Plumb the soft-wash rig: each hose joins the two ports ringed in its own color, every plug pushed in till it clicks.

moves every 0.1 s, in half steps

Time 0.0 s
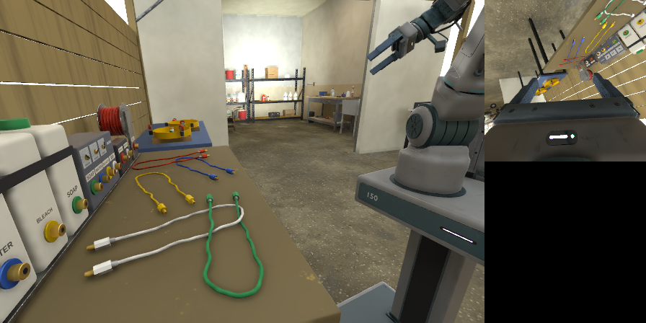C520 R608490452427563526445468423110e621442354

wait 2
R498502499
R496502500501496498500
R494504500499494497500
R491506501500492496500e511498504
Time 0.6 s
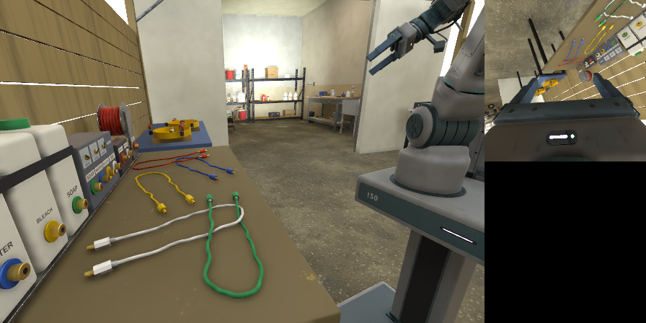C520 R607490452427564524446468422110e621442354

R487510499500490494500e516498504
R484510496500488494500e517498505
R482512497498486493500e518496509
R479514498499484491500e522496511
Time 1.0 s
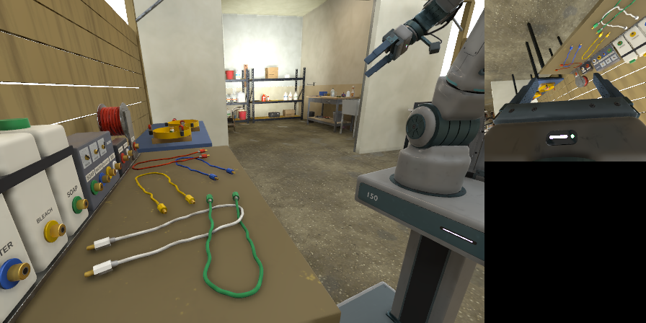C520 R604492451428567518451470418110e625442355

R478516496500480489500e523496513
R476516495503478488500e522496515
R472518495503476488500e523494518
R470520494503474488500e524494520
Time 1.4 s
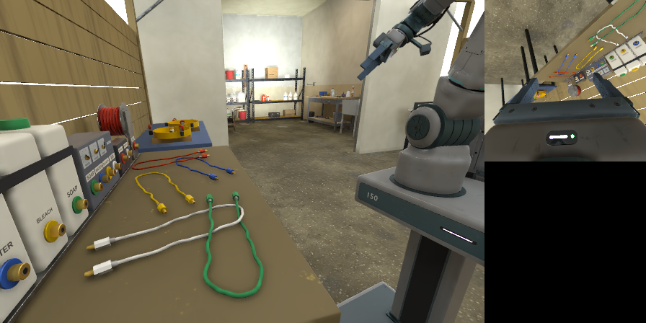C520 R599496450432573508462474411110e629441358

R469522492501472486500e525494523
R465522490504470484500e525494525
R463522490504468484500e524494527
R461524489507466483500e523494529
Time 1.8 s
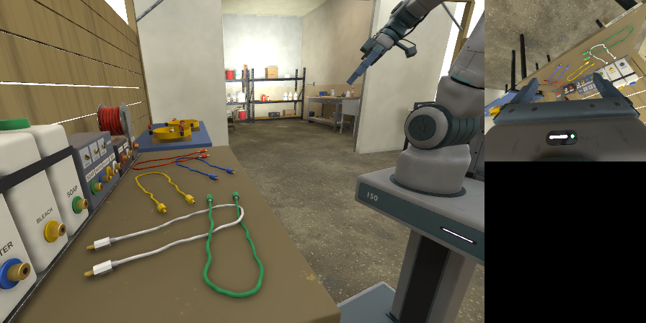C520 R592500449440580496479480404110e634439363

R460524486507464483500e522494532
R457524485509462484500e519492533
R455524484510460485500e516494536
R454524482511458483500e513494537
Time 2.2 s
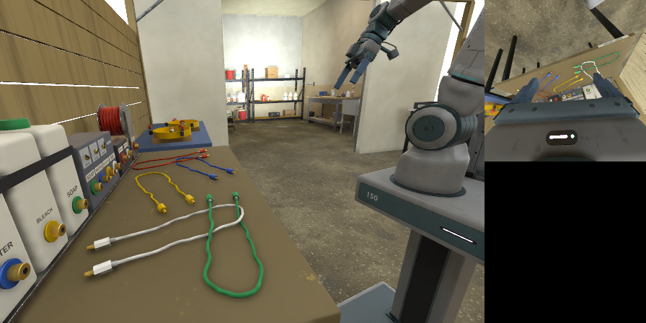C520 R583505446452587487503486401110e638438370

R451524478513458484500e508494540
R449522477515456484500e506494539
R446522474515454484500e501494541
R445522472517452485500e497496540
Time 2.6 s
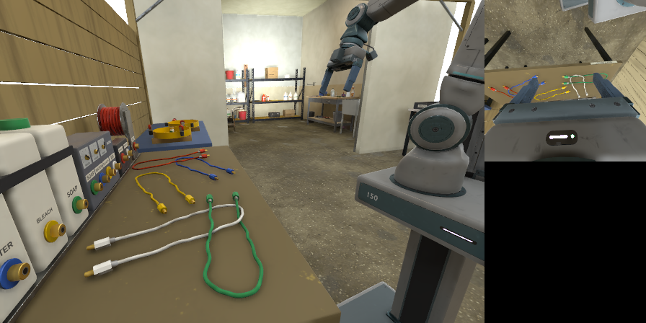C520 R573510441467593483532494406110e639437378

R443522469519450486500e492496538
R441520464520448488500e488496536
R441518459519448490500e484494535
R438518456521448491500e481496531
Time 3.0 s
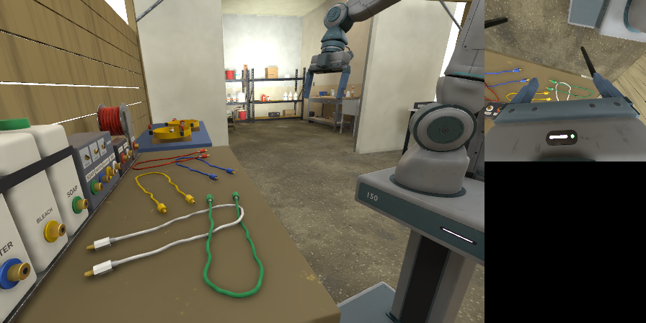C520 R561514434482597486564501423110e637436386

R438518450521446491500e477496530
R436516444522446494500e475498525
R437514441521446495500e473498519
R438512434521444495500e470498516
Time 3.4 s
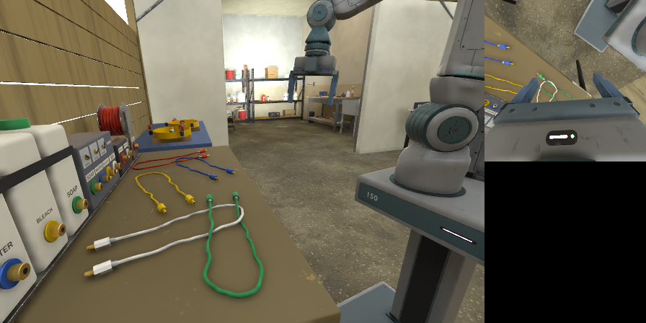C520 R548518423491599496588506453110e632435391

R441510427522444498500e470498512
R440510423522444500500e470498505
R445508416521444502500e470500501
R447508410521444502500e468500498
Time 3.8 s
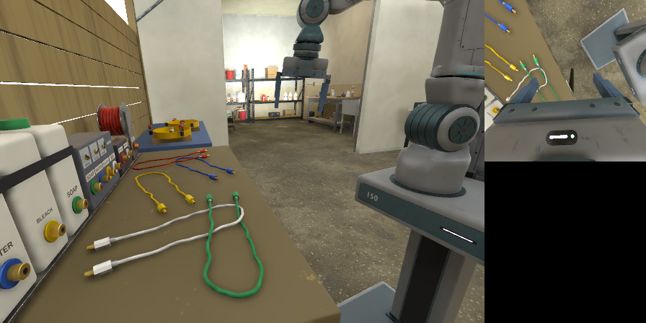C520 R536520407491599508599510492110e625435392

R452506405520446504500e470500494
R457506401519446506500e471500491
R463504397517446505500
R469504395517448505500
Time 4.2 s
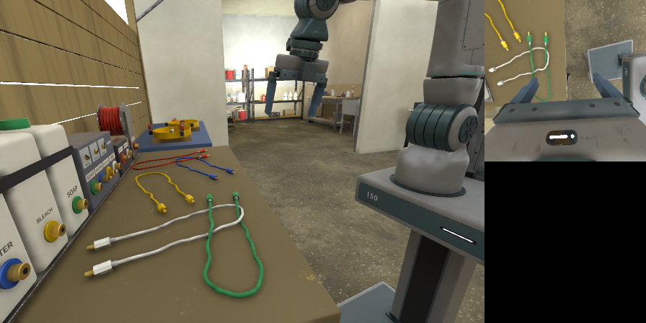C520 R527521387484597517594510531110e619435391

R474502393517450507500
R483502390516450509500
R490502390514450508500
R495502393512452507500
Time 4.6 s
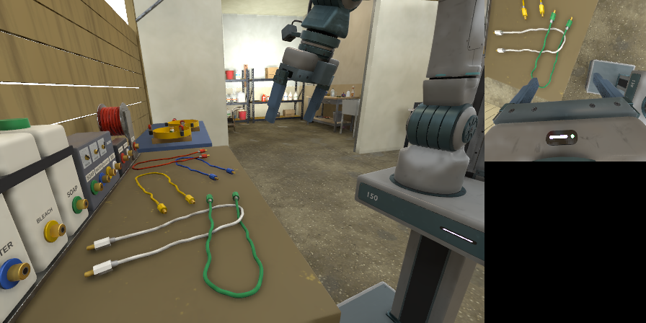C520 R523521365472594521577509563110e615435386

R499502394512456509500
R505500396512458509500
R512500399510460508500e498504473
R516500405508460507500
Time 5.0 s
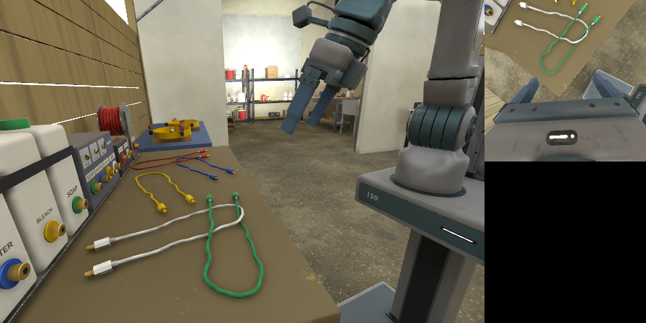C520 R523522345462591519555506583110e613436382

R521500403507460509500
R524498406509464510500
R522500423508470507500
R521500431506472507500
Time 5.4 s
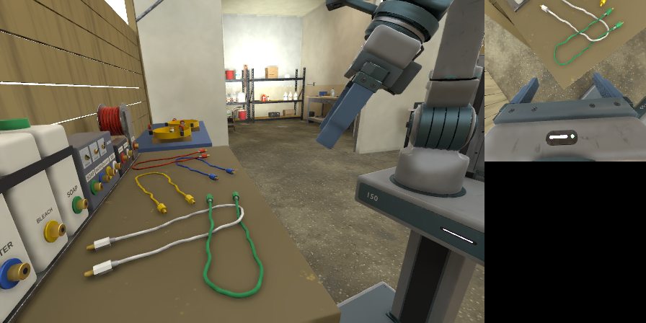C520 R527522327452587513532503595110e613436377

R523500436504474506500
R524500445505478504500
R523500453503480503500e509500484
R517500462503484503500
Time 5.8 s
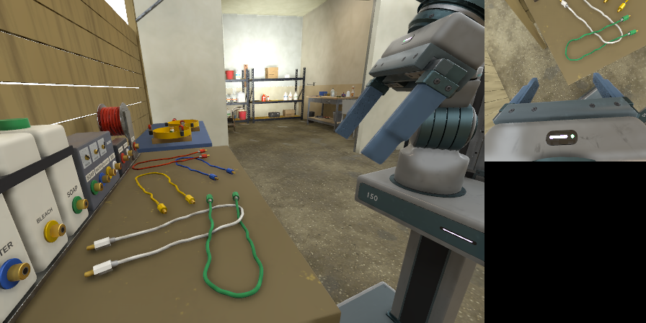C520 R532522315448585508517501599110e614437374

R515500467501488503500
R511500478501492503500
R508500486501494503500
hold
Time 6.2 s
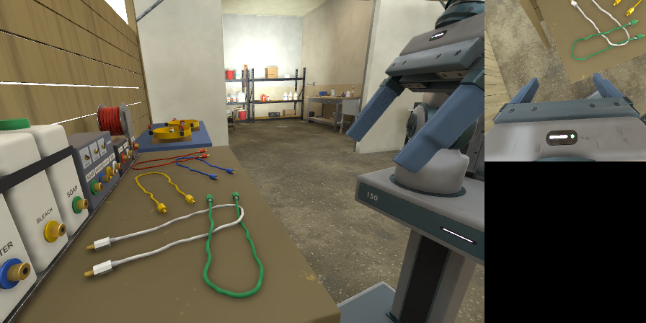C520 R534522310446584505510500600110e615437373

R501500496500498500500
hold
hold
hold
B500500499
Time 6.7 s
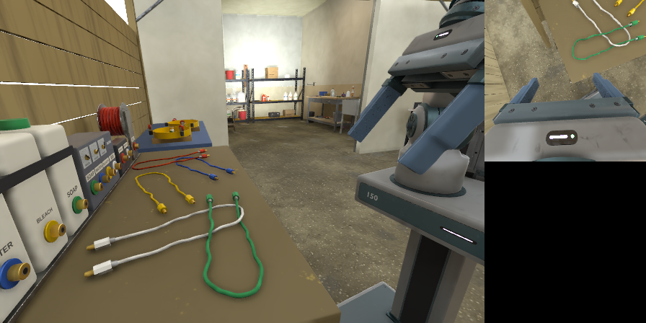C520 R535522309446584505509500600110e615437373

B500500494
B500500486
B500500476
R499500502 B500500468
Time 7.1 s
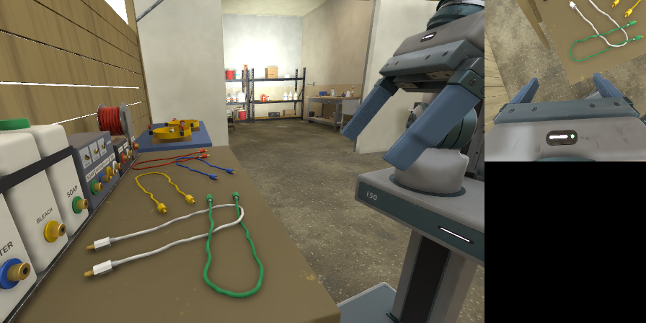C520 R532522313446584506512500599110e614437373

R499500504 B500500461
B500500454
B500500447
B500500441
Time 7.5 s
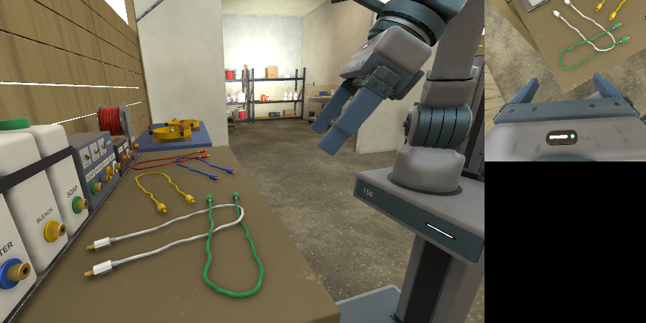C520 R522522327447584513524500597110e611437377

B500500435
R499500502 B500500429
B500500424
B500500420
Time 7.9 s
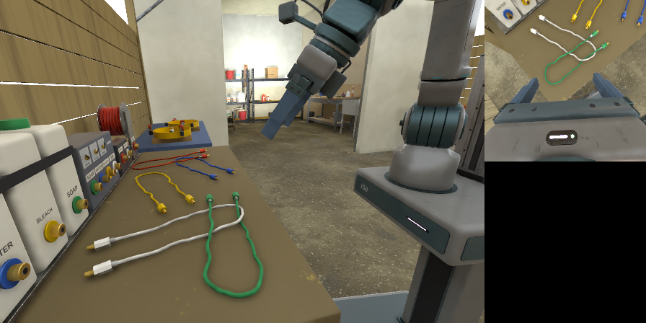C520 R511522350451584523542500591110e608437382

B500500416
B500500413
R499500502500502500500 B500500410
B500500409
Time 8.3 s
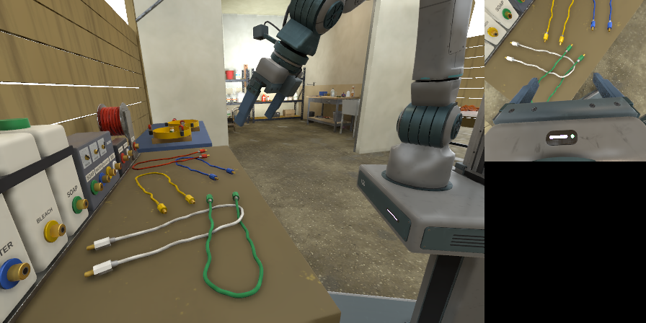C520 R504522382458584534563500578110e605437389

B500500408
B500500409
B500500409
B500500411
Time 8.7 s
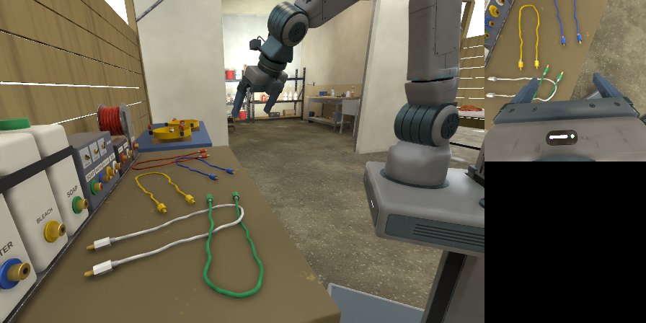C520 R505522416468584544581500559110e605437398

B500500413
B500500417
B500500421
B500500425
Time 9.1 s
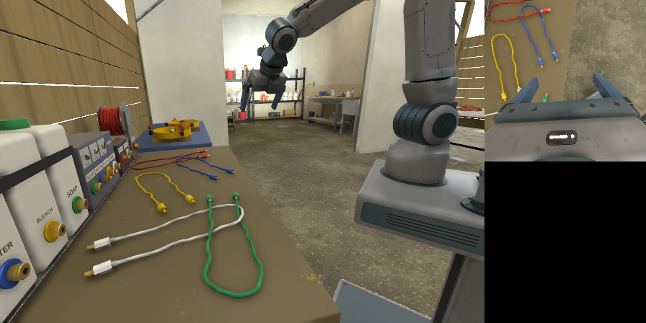C520 R513522446479584550592500539110e606437405

B500500430
R501500498 B500500436
R499500497 B500500443
B500500449
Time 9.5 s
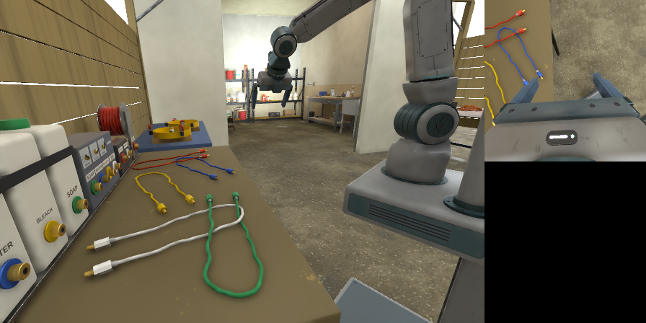C520 R524522468488584553598500521110e608437411

B500500456
B500500464
R500498500500498500500 B500500472
B500500480
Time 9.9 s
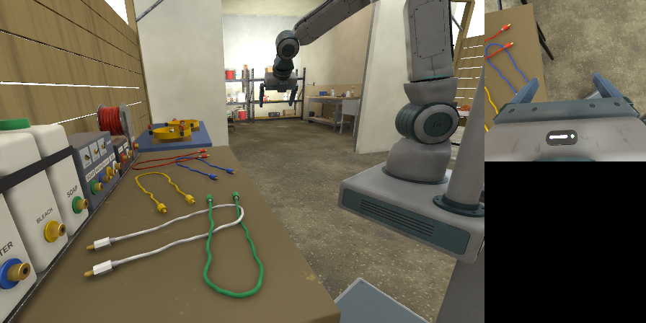C520 R532522480494584554599500511110e610437414

R501500498 B500500488
R499500497 B501500495
B509500500
B521500501
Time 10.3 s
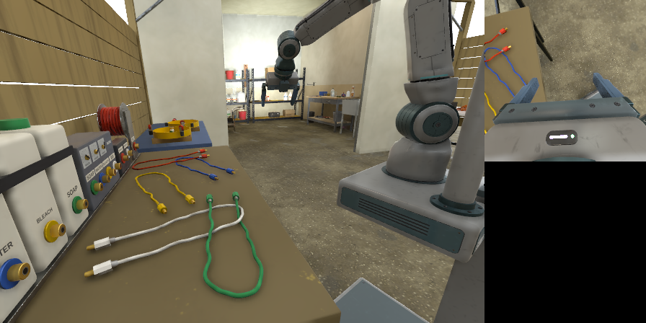C520 R534521482495584554600500509110e610437415

B536500501
R498504506 B547500501
B557500501
B563500501
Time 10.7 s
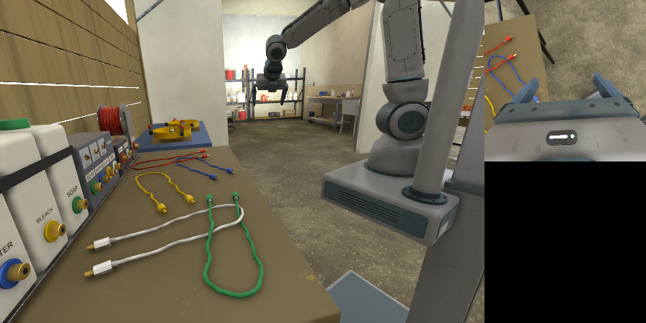C520 R524522497495584554600500509110e600437430

B568500501
B568500500
B565500500
B558500500
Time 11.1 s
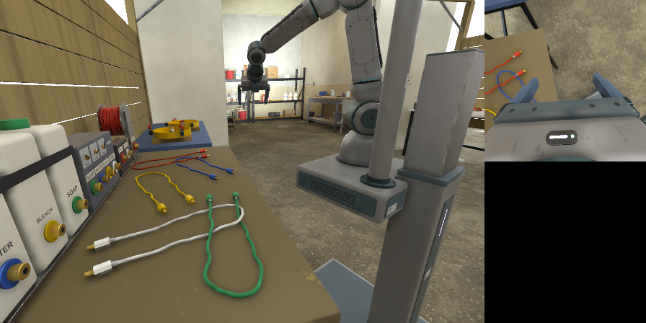C520 R508522520495584554600500509110e585437452

B549500501
B538500501
B526500501
B512500501
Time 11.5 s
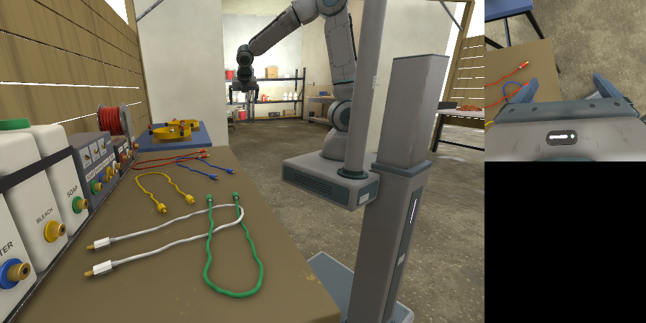C520 R499522533495584554600500510110e576437466

B504500504
B502500510
B506500521
B509500531
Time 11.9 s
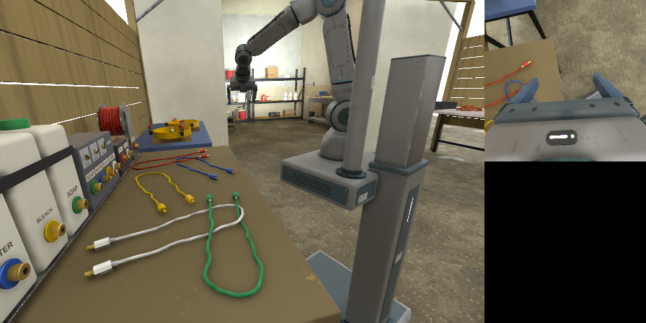C520 R496522532493584554599500512110e574437467

R498500499 B512500540
B514501547
B517501555
B519501562
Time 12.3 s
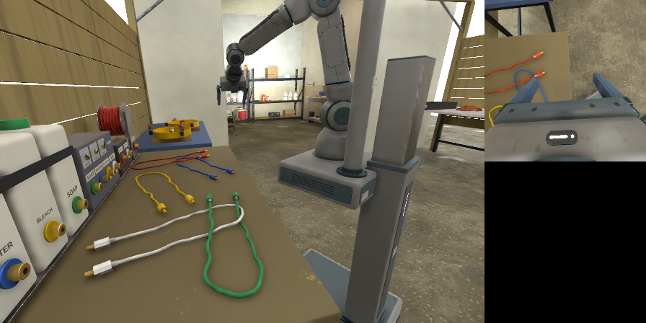C520 R483522522487584553597500525110e569437467

R498500499 B521501568
B523502575
B525502580
B526502584
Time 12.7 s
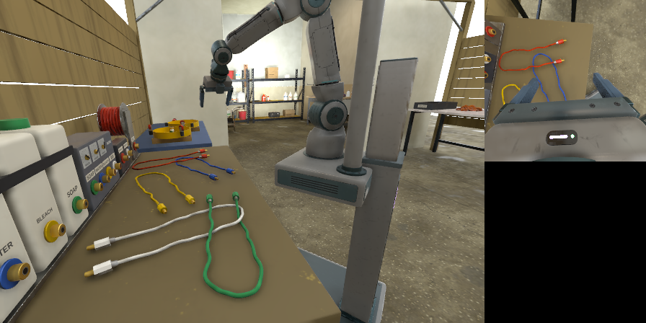C520 R464522503476584549590500544110e560437467

B526502585
R501500498 B527502588
R501500498 B527502589
B527503590
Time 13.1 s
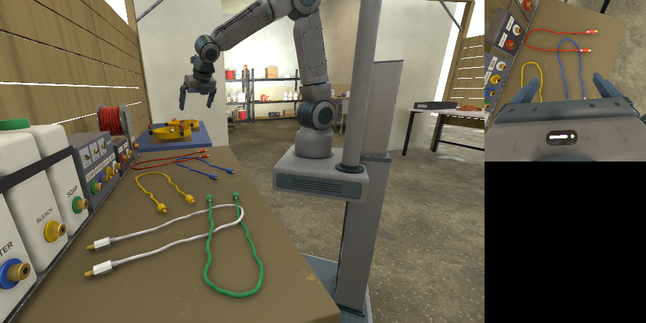C520 R448522476465584542577500564110e549437464

B527503589
B527503587
B526502581
B524502578
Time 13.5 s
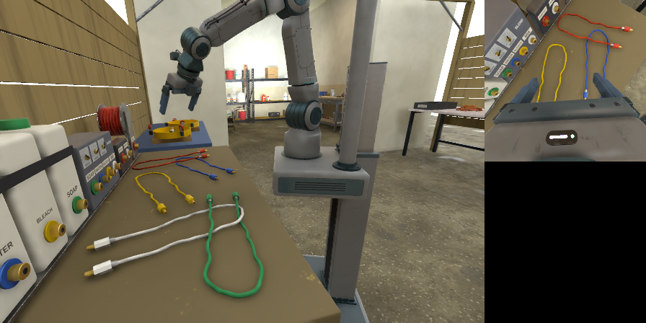C520 R439522445456584532559500581110e540437459

B523502574
B521502570
B519502563
R499500502 B517502555
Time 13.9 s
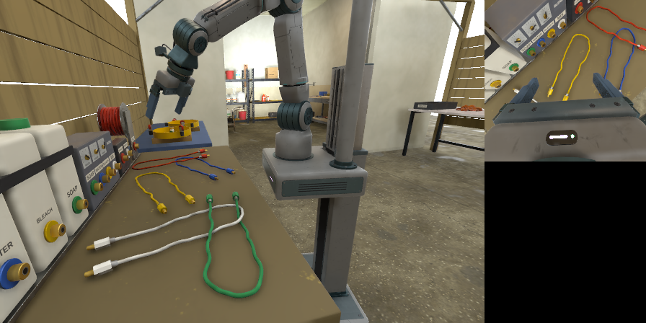C520 R437522420450584523541500591110e533437453

B515501548
R499500502 B513501540
B510501532
B507501524
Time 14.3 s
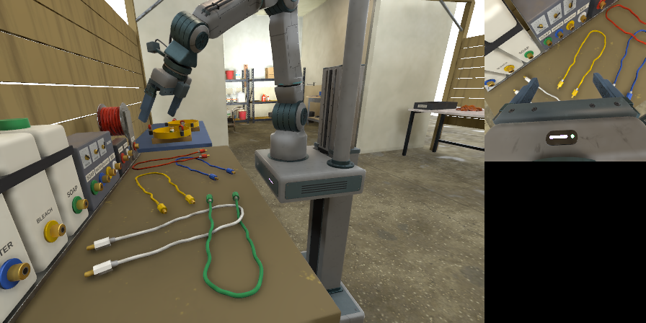C520 R438522405448584517530500595110e530437449

B504501514
R499500504
R499500504
hold
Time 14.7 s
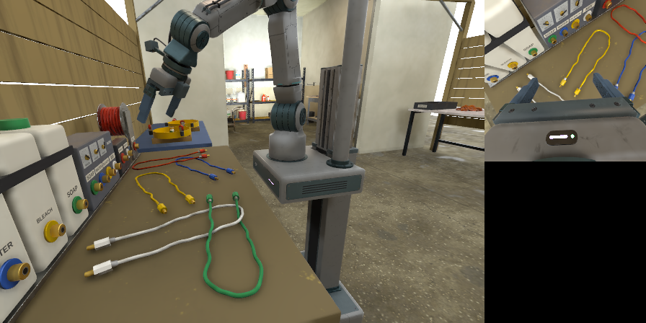C520 R438522402448584515528500596110e529437448

hold
hold
hold
R500502500 B500500500
R500508500e500510500
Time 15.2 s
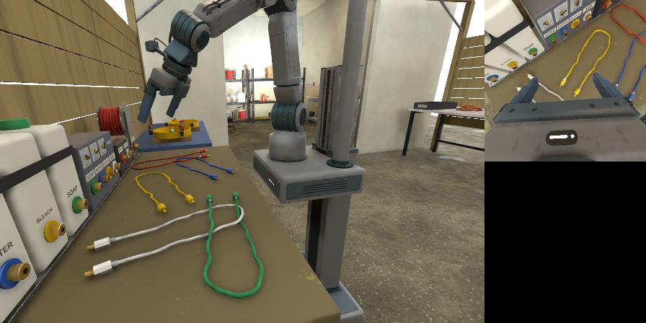C520 R439522402448584515528500596110e529437448

R500522500e500522500
R500536500e500536500
R500548500e499542497
R499556502e497546497
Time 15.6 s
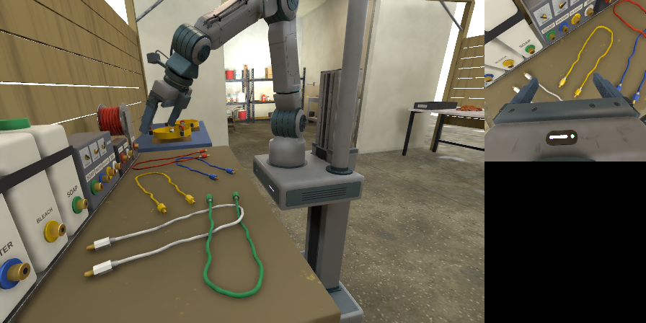C520 R439530402448584515528500596110e529443448

R499550502e498546499
R500548500e500546500
R500544500e500546500
R500544500e500546500
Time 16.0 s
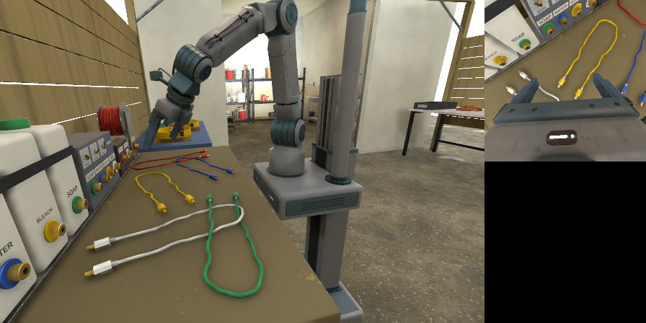C520 R439540402448584515528500596110e529452448

R500542500e502544501
R500542500e502544501
R500544500e500544500
R500544500e499544502
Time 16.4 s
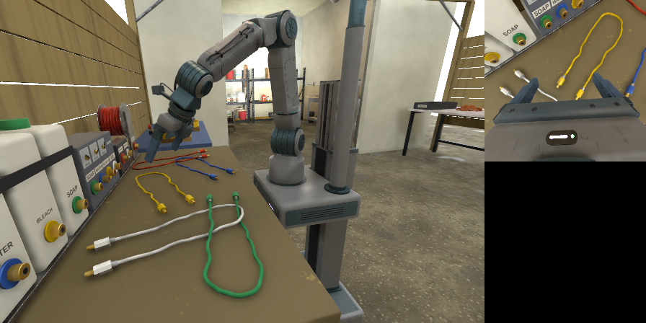C520 R439549402448584515528500596110e529461448

R500542500e500544500
R500542500e502544501
R500536500e503544503
R500524500e502536505
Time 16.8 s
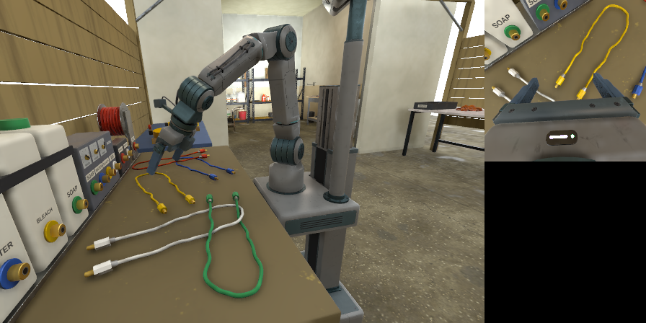C520 R439557402448584515528500596110e529470448

hold
hold
R500502500
hold
